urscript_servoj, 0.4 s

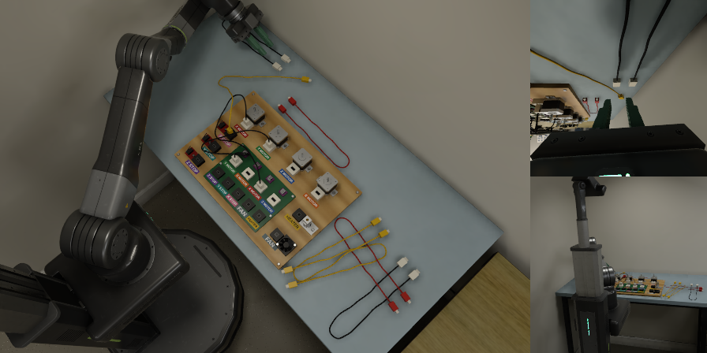R joints -33 80 29 -43 89 -62, 762 214 74, 18 -70 -70, 97 23 2, 26. Torso joints 431. Base. Camera 230 -498 1237, 20 32 -93, 74 -67 -7
servoj([-0.5709, 1.4007, 0.4979, -0.7487, 1.5612, -1.0858])
rq_move(195)
set_torso([0.431])
set_base([0.000, 0.000, 0.0000])

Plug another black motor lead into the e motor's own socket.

servoj([-0.5743, 1.4603, 0.4382, -0.7794, 1.5939, -1.0960])
set_base([0.000, 0.000, 0.0001])
